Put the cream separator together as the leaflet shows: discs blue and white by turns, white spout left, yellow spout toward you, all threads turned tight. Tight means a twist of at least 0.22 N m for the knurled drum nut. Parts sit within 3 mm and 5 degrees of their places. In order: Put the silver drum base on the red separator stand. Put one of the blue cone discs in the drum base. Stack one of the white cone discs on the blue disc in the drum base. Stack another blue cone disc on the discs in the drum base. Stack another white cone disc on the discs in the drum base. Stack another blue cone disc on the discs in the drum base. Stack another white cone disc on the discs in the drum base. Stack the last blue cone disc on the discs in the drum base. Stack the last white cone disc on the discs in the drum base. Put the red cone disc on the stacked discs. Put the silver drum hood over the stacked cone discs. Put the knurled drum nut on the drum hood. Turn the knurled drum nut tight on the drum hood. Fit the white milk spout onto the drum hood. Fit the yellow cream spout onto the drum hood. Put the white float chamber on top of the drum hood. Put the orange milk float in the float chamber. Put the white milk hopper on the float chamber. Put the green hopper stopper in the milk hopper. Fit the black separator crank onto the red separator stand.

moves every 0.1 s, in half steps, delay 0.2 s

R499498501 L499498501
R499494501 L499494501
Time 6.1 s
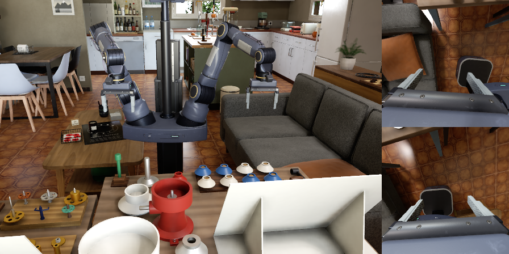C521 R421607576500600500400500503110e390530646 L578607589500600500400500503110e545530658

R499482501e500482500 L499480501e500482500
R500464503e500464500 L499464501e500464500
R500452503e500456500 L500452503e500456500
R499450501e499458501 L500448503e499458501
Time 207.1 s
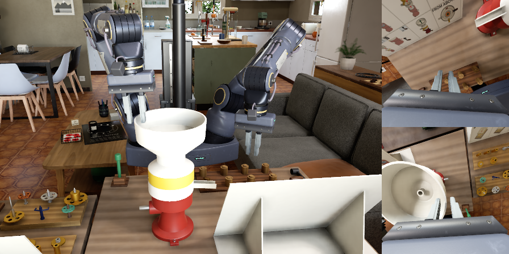C521 R463568443506600499400507501024e427512516 L546605467500600500408500539014e583523532

R470490559494468500500
R463520572493466499500
R461540581493468499500
R460548588493468499500
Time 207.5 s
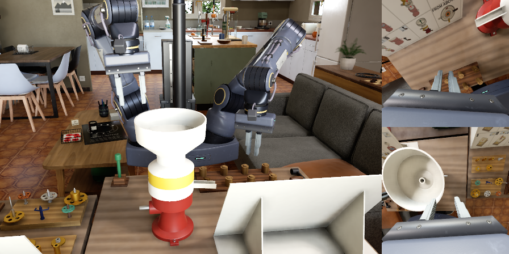C521 R459561452507600495402506479045e419509528 L546605467500600500408500539014e583523532

R460548588494468497500
R459548585494468497500
R459548585493468499500
R461548584493468499500
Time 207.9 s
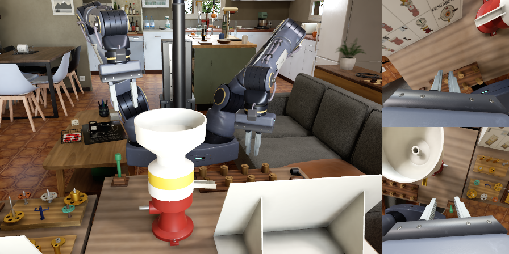C521 R450571471511599492411506455045e410509549 L546605467500600500408500539014e583523532

R462552582494468497500
R465560576494468497500
R467570571494464497500
R474576558494464497500
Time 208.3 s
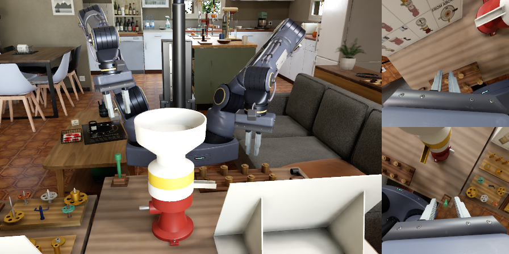C521 R441583489515598489425504434045e405514570 L546605467500600500408500539014e583523532

R479584549494466497500
R484590537494466497500
R490592526494466497500
R496578516494472497500
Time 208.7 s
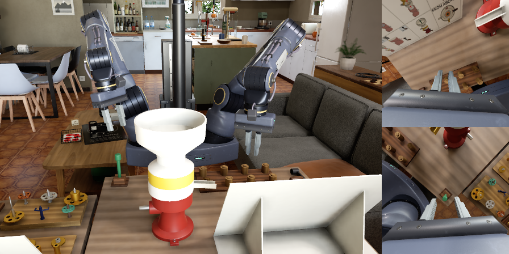C521 R436601500520597489445502416045e404517577 L546605467500600500408500539014e583523532

R498556509496480499500
R499532504499490499500
R499512501
hold
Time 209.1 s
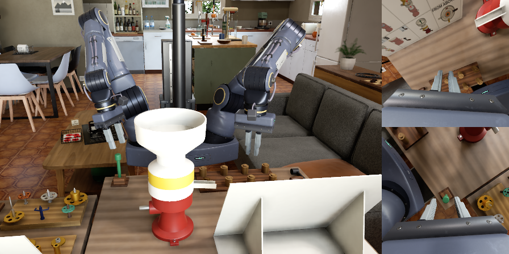C521 R435617503524597491462500408045e405514569 L546605467500600500408500539014e583523532

R500498503499500501500
hold
hold
R499512501
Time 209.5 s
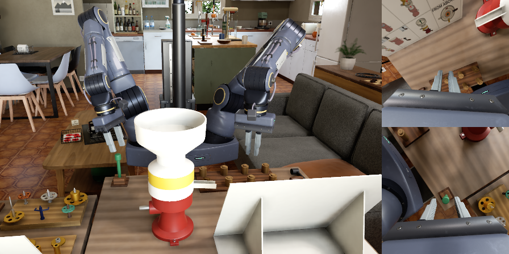C521 R435618503524597490462500407045e405514570 L546605467500600500408500539014e583523532

R497526503
R499536504
R500540503
R500536503
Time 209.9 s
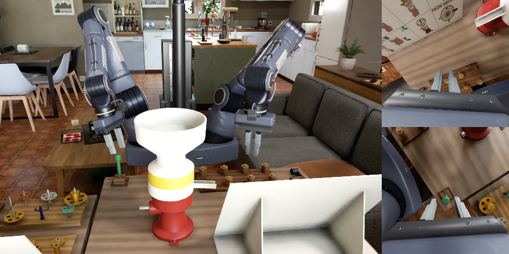C521 R434622503524597490462500407045e406512564 L546605467500600500408500539014e583523532

R499528501
R499514501
hold
hold
